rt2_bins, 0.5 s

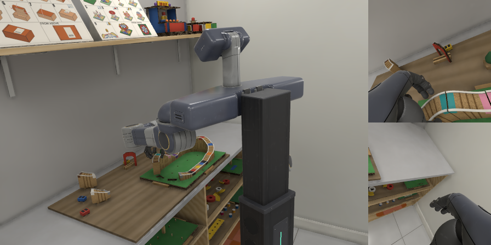R 299 -522 172, 0 0 -100, 83 -56 0, 96, tips 15 -12 123, 21 106 124, 4 106 125, -13 107 122, -28 104 102. L 610 7 117, 7 -6 -100, -74 -67 -1, 45, tips 15 -17 124, 23 -77 125, 7 -77 125, -10 -40 61, -22 -39 55. Base. Camera -689 716 725, 79 -55 -28, -59 -80 -8

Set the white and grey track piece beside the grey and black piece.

0 128 128 128 128 128 128 0 128 128 128 128 128 128 128 128 128 128 128 128 128 128 128 116 202 143 132 132 91 117 128 131 128 128 126 128 128 126 128 128 128 130 128 127 130 128 128 128
